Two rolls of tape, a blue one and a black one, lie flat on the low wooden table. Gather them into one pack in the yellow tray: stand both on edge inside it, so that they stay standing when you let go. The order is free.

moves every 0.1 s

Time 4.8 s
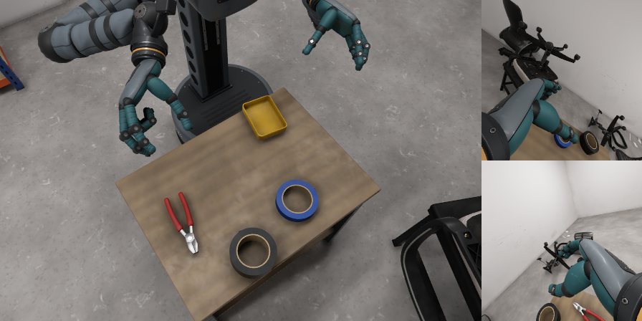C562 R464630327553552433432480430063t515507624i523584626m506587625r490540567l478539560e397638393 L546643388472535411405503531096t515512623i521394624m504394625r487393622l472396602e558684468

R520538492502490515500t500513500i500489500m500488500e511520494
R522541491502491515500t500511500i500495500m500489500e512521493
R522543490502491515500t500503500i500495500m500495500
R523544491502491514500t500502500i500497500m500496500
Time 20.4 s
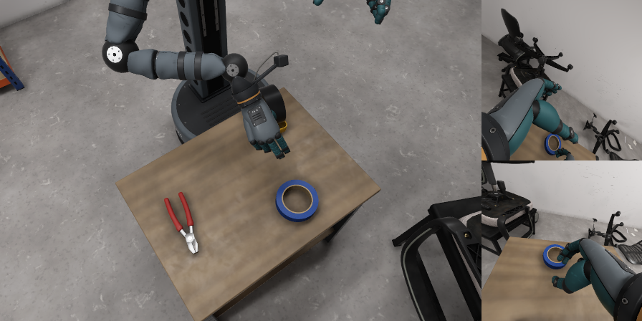C562 R521690359538592500523490403035t515522624i523571625m507572625r490540566l479539559e429646393 L546610388472535411405503531096t515512623i521394624m504394625r487393622l472396602e558652468

R513518476488493510500
R512520478488493510500
R510523482487494511500
R508525486487494511500
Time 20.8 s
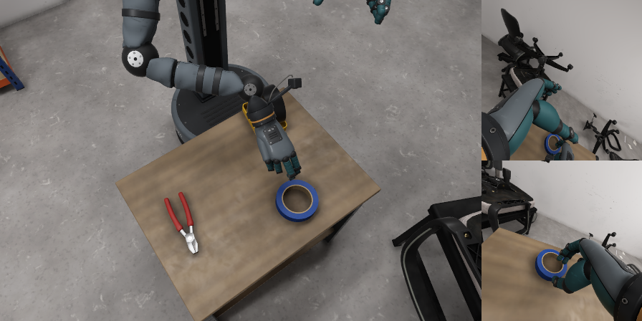C562 R526700348523596485536477410035t515522624i523571625m507572625r490540566l479539559e440647391 L546611388472535411405503531096t515512623i521394624m504394625r487393622l472396602e558651468

R506525491490494509500
R503524496492496506500
R501517499495498504500
R500508500
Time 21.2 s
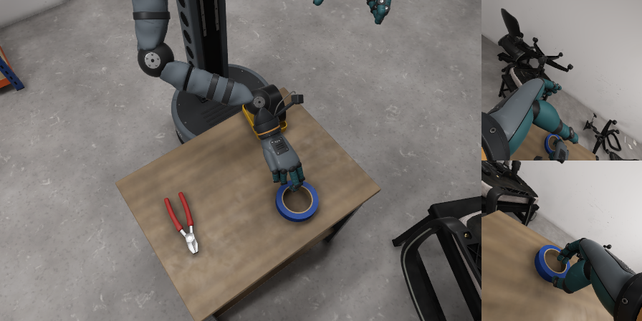C562 R527710345514596475545471415035t515522624i523571625m507572625r490540566l479539559e447650394 L546610389472535411405503531096t515512623i521394624m504394625r487393622l472396602e558651468

hold
hold
hold
R500508501
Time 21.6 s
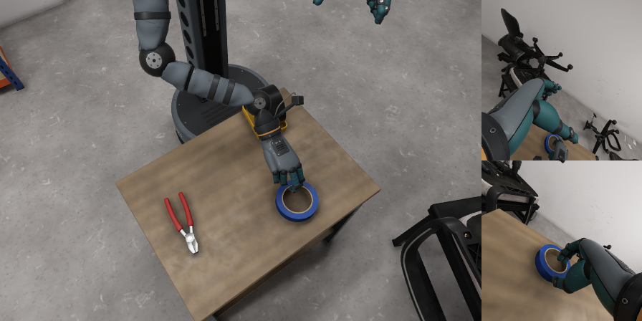C562 R527711345513596474545471416035t515522624i523571625m507572625r490540566l479539559e447650394 L546610389472535411405503531096t515512623i521394624m504394625r487393622l472396602e558651468

R500517501499500499500
R500519501
R500515501
R500507501e506499499
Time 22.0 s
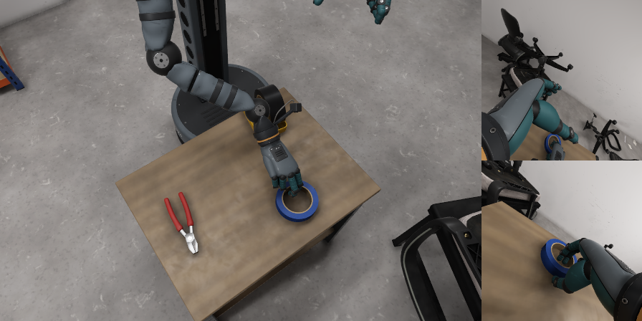C562 R528718345514595474545470416034t515522624i523571625m507572625r490540566l479539559e450652397 L546610389472535411405503531096t515512623i521394624m504394625r487393622l472396602e558651468

Re502498497
hold
hold
Rt500503500i500498500m500497500
Rt500505500i500496500m500495500
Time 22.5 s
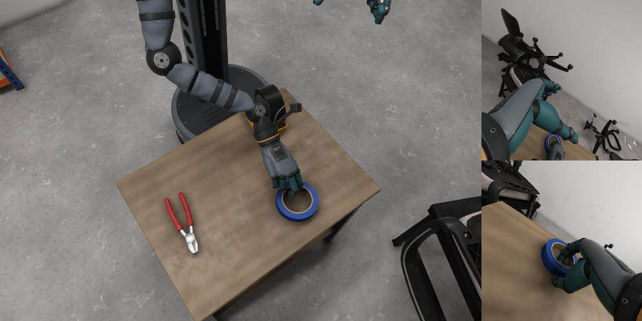C562 R528718345514595474545470416033t515523624i523571625m507571625r490540566l479539559e450652396 L546610389472535411405503531096t515512623i521394624m504394625r487393622l472396602e558652468

Rm500495500
Rt500504500i500496500m500495500
Rt500504500i500496500m500495500
Rt500504500i500496500m500495500
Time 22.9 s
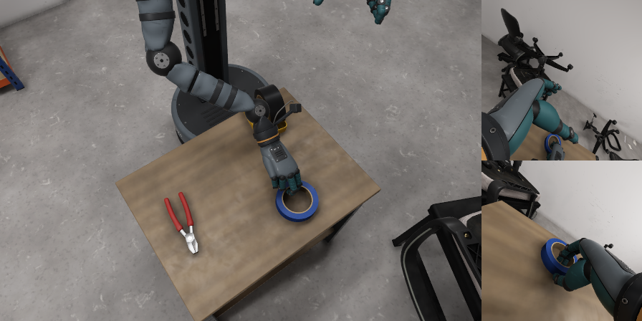C562 R528718345514595474545470416022t515528624i523566625m507564625r490540566l479539559e450652396 L546610389472535411405503531096t515512623i521394624m504394625r487393622l472396602e558652468

Rt500504500i500496500m500495500
Rt500504500i500496500m500495500
Rt500499500i500496500m500499500
R500500501t500501500i501500500m500498499
Rt500507498i500498499m499496498
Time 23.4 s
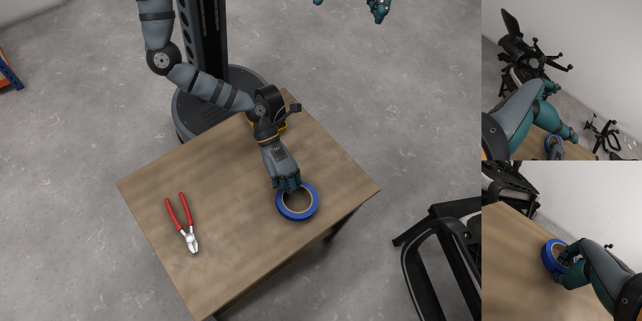C562 R528718345514595474545470416017t515530625i524562625m507561626r490540566l479539559e450652396 L546610389472535411405503531096t515512623i521394624m504394625r487393622l472396602e558652468

Rt501514496i499497498m499494497r500500497l500500497
R499498501t501516495i499494498m499492497
R498488503501500499500
R496477505503501498500t501514496r500500497l501500498
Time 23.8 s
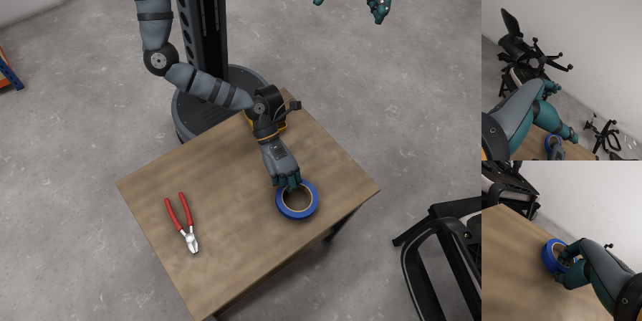C562 R527715346515596475544471415014t515532624i524562625m506561626r491540563l479539556e449651395 L546611388472535411405503531096t515512623i521394624m504394625r487393622l472396602e558652468

R493474509507504495500t501513496l501501498
R492476513511507492500r500500497l501501498
R490479515513508490500r499500497l500500498
R489482517514508490500
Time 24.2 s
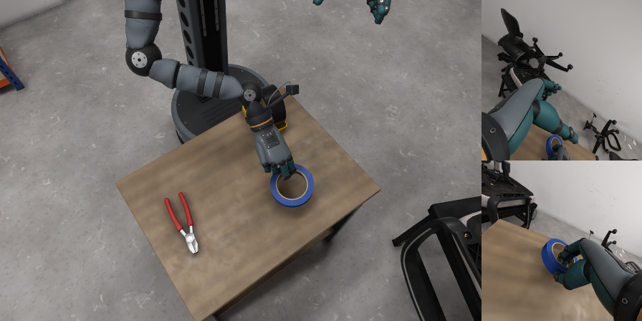C562 R524705352525596490532481407014t516532624i524562625m506560626r490540559l479540554e439650394 L546610389472535411405503531096t515512623i521394624m504394625r487393622l472396602e558652468

R488484518513507490500r500501497l500500498
R487484520513507490500e478494500
R485485521513508491500
R485486522513508491500r499501499l500501499
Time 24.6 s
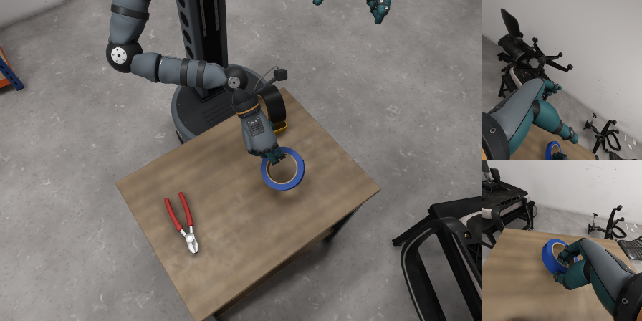C562 R518698361539592505519497402014t516532624i524562625m506560626r491541557l479540552e429647395 L546610389472535411405503531096t515512623i521394624m504394625r487393622l472396602e558652468

R484487523514507490500
R483488524514507490500
R483489525513507490500r500502499l500501499
R483490525513508490500
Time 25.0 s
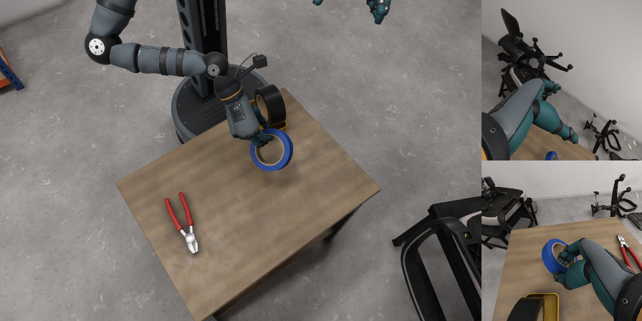C562 R511693372554582518509516402014t516532624i524562625m506560626r490543556l478542551e417645398 L546610389472535411405503531096t515512623i521394624m504394625r487393622l472396602e558652468

R483491525513508491500e476489508
R484492525513507491500
R485493525513507490500
R485494525513507490500
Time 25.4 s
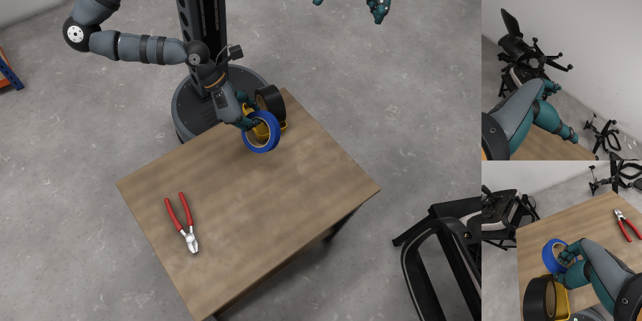C562 R504689384568568527501535406014t516532624i524562625m506560626r490543556l478542551e406640403 L546610388472535411405503531096t515512623i521394624m504394625r487393622l472396602e558651468

R486495524513507491500
R487496523513508491500
R489498522513508490500
R490499521514507490500
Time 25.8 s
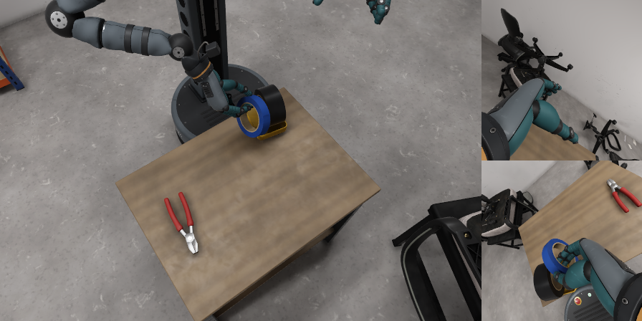C562 R499687394580551530497554416014t516532624i524562625m506560626r490543556l478542551e398635409 L546610389472535411405503531096t515512623i521394624m504394625r487393622l472396602e558651468

R492500518513507490500
R495501517513507490500
R498503516513507491500
R500505513513508491500t499513496i499493498e497503511
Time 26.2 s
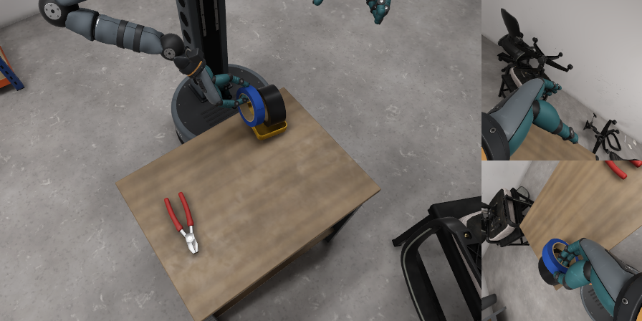C562 R498687400590532529497571429014t516532624i524562625m506560626r490543556l478542551e394633415 L546610388472535411405503531096t515512623i521394624m504394625r487393622l472396602e558651468

R504507512512507491500
R507509511510506492500
R505506506506504496500
R501501502502501499500
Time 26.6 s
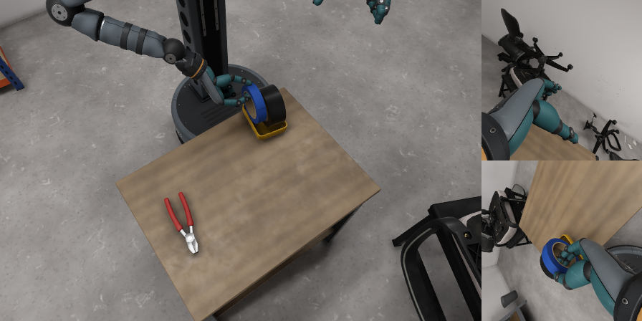C562 R500690403595520525499579439014t515532624i523562625m506560625r490543556l478542551e394637420 L546610389472535411405503531096t515512623i521394624m504394625r487393622l472396602e558651468

R500499501
hold
R501501501
R504504502499501501500
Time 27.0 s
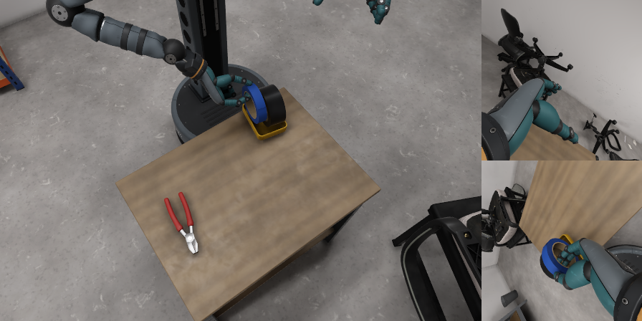C562 R500690404595520525499579439014t515532624i523561625m506560625r490543556l478542551e394637420 L546610388472535411405503531096t515512623i521394624m504394625r487393622l472396602e558651468

R507509502499503501500
R506512502
R504513502500501500500
R502512501
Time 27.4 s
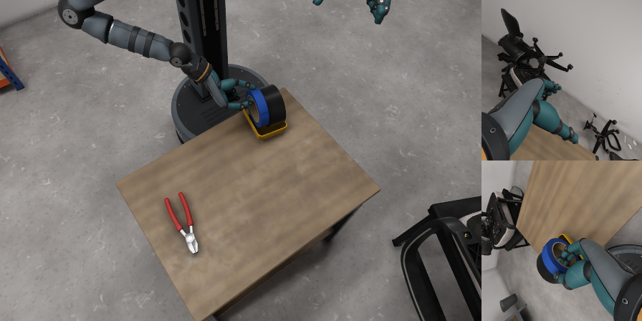C562 R503696404595521522497579439014t515532624i523561625m506560625r490543556l478542551e397642424 L546610389472535411405503531096t515512623i521394624m504394625r487393622l472396602e558651468

R502511501
R501509501
R501507501
R500504501
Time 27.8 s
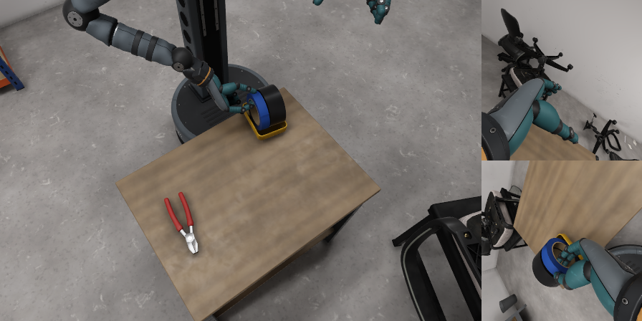C562 R503699404595521523497579439014t515531624i523561625m506560625r490543556l478542551e399644425 L546610389472535411405503531096t515512623i521394624m504394625r487393622l472396602e558651468

hold
hold
hold
Rt500508498i499498499m500497499
Rt500501500i500501500m500500501
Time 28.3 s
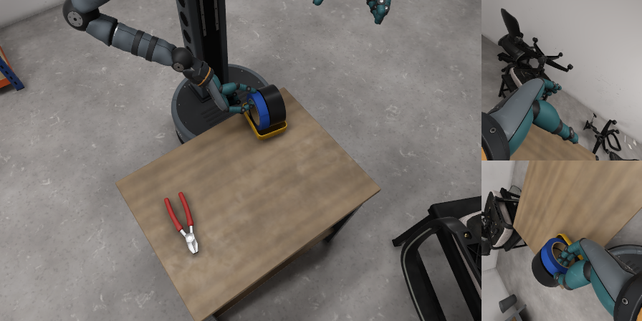C562 R503699404595521523497579439015t515530624i523561625m506560626r490543556l478542551e399644425 L546610389472535411405503531096t515512623i521394624m504394625r487393622l472396602e558651468

Rt500499500m500501500
Rt500499500i500502500m500502500
R500500501t500498499i500502500m500502499
Ri500503500m500503499
Rt500492500i500509501m500510500r500498504l500499503
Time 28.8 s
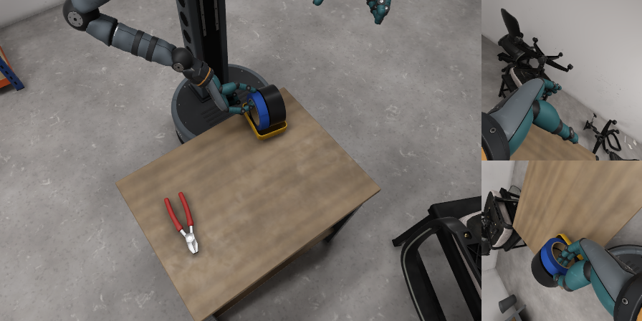C562 R503700404595521523497579439020t514528624i523563625m506562625r490543556l478542551e399644425 L546611389472535411405503531096t515512623i521394624m504394625r487393622l472396602e558651468

Rt501493500m500509500
Rt501496500r500498507l501498506
Rr500500504l500499503
R495499499t500497500i501504500m500504500r500500504l500500503
